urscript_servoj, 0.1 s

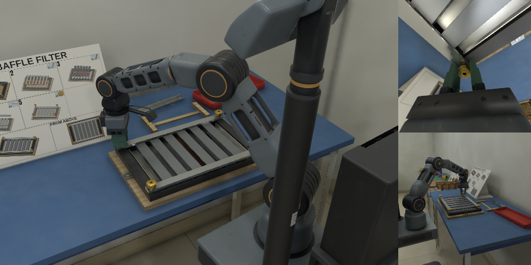R joints -25 32 82 0 67 150, 527 223 49, -1 0 -100, -83 56 0, 23. Torso joints 394. Base. Camera -434 637 766, 67 -49 -56, -58 -81 1
servoj([-0.4447, 0.5574, 1.4247, -0.0003, 1.1680, 2.6124])
rq_move(192)
set_torso([0.394])
set_base([0.000, 0.000, 0.0000])

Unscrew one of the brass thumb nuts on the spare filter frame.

servoj([-0.4455, 0.5575, 1.4248, -0.0023, 1.1676, 2.4047])
rq_move(255)
set_base([0.000, 0.000, 0.0001])
